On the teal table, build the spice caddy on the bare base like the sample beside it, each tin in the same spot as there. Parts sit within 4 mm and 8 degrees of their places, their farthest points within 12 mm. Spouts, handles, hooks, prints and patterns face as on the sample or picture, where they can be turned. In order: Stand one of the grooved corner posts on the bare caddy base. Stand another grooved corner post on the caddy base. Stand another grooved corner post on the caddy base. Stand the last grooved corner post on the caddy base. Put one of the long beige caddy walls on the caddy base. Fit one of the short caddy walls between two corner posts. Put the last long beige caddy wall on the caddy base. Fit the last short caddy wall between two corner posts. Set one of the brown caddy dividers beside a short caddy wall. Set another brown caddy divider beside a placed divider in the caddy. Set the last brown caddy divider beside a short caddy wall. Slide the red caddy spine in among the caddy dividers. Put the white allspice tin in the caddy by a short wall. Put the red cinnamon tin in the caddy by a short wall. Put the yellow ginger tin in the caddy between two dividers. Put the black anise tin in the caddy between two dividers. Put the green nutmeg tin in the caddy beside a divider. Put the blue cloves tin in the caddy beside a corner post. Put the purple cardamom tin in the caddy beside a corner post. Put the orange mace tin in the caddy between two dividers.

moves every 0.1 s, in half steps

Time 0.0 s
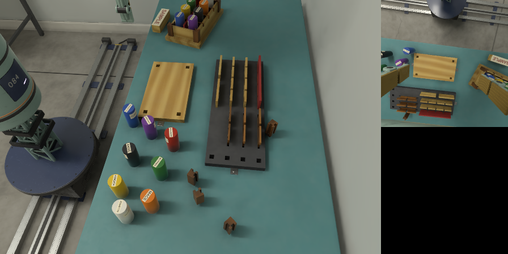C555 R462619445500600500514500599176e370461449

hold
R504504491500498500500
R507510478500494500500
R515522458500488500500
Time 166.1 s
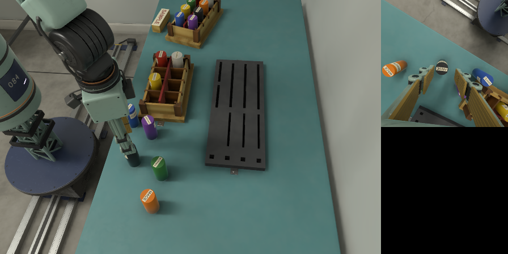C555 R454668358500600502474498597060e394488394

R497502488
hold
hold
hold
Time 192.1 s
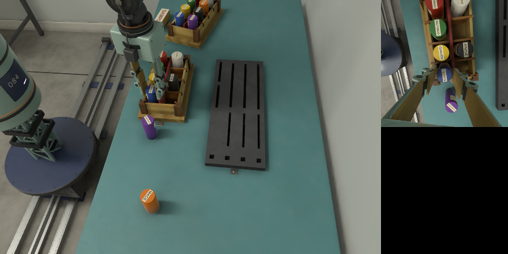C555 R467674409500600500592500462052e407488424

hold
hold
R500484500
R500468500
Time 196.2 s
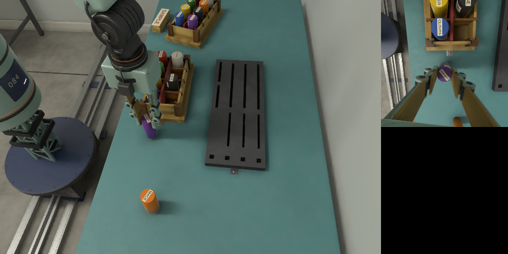C555 R465674381500600500596500472038e405492407

R503428503500492500500
R504428507500480502500
R507446511500468502500
R509464514500462502500
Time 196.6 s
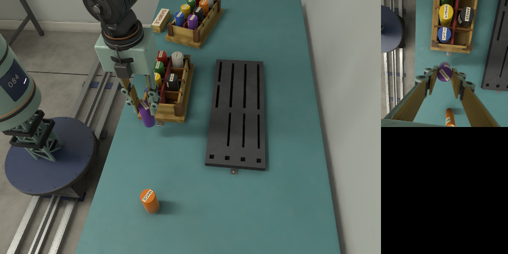C555 R466660383500600500599500486038e397484411

R509472514500462500500
R509478514502462500500
R509484514502460500500
R509488514500460502500
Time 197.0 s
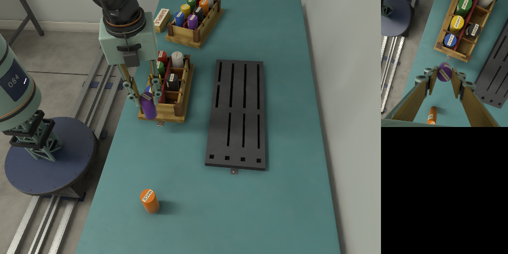C555 R468655386500600500599500516038e395482414

R509490514500462500500
R509490514500462500500
R509490514500462500500
R509492514500462500500
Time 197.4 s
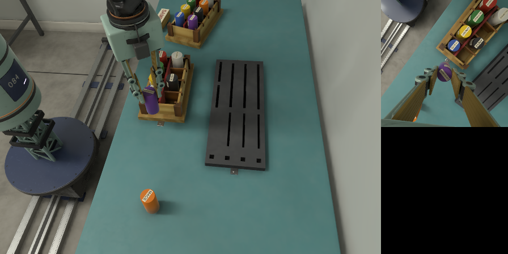C555 R470653389500600500590500544038e395481417

R509494512502462500500
R509494512502462500500
R509494514502462500500
R508494517500462500500
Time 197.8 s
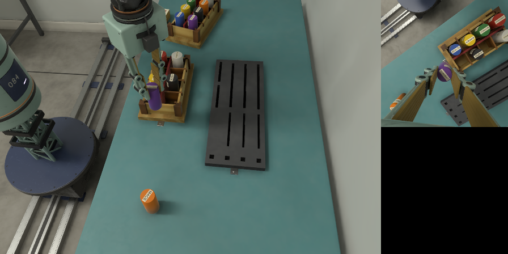C555 R472652392500600500574500568038e396481418

R508494515500462500500
R509494514500460500500
R509494512500460500500
R509494514500462500500
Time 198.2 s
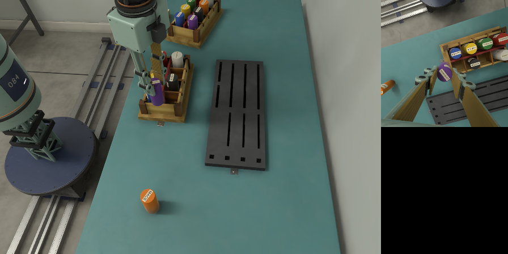C555 R473651395500600500551500586038e396481420

R509494514500462500500
R509494514500462500500
R509496514502462500500
R509494514501462498500
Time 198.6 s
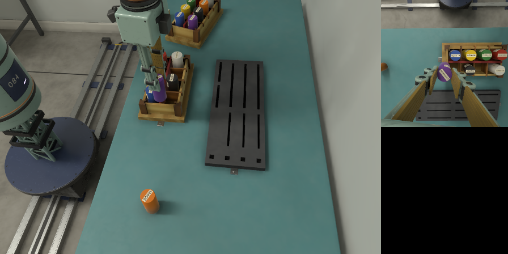C555 R475649398500600500524500597038e397481422

R509494514500462500500
R508494515500460500500
R509496514500460500500
R507496513500462500500
